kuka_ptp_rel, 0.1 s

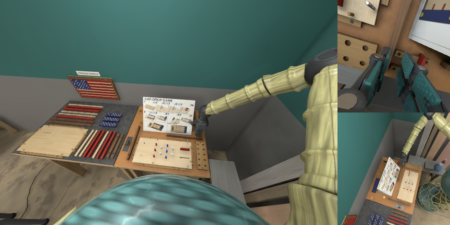R joints 112 24 33 109 -80 -39 -24, 666 -135 939, -1 1 -100, 100 6 -1, 22. Torso joints 835. Base. Camera 129 12 1684, 69 11 -72, 16 -99 0

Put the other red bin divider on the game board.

PTP_REL {A1 -1.01, A2 -0.07, A3 0.70, A4 -2.76, A5 1.71, A6 -0.83, A7 -2.78}
